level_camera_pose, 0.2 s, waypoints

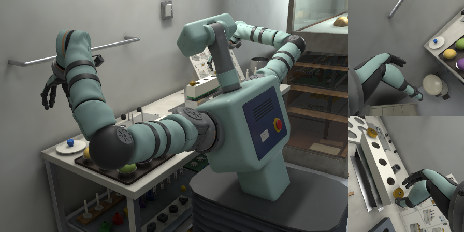R 196 415 1673, 0 100 0, -99 0 16, 37, tips 13 14 104, 20 64 105, 5 64 105. L -319 319 905, 0 100 -1, 85 0 -53, 81, tips 13 10 103, 18 -89 104, 3 -90 105. Base. Camera 592, -1 37 93, 100 4 0
R549604668500600500401500516037t500500500i500500500m500500500 L420580476500600499585500447081t500500500i500500500m500500500 B500500500

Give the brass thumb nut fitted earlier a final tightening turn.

R549608668t501499500m500501500 L420580476500600500585500447081
